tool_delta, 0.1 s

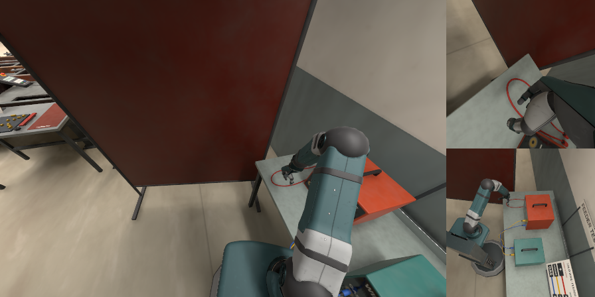R 397 794 475, 30 89 -33, -21 40 89, 21, tips 16 22 124, 16 72 125, 6 44 74. Base. Camera 1749, 0 73 68, 100 0 0

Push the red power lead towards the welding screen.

R501533501508518515499t500499500i500500500m500500500 B500500500
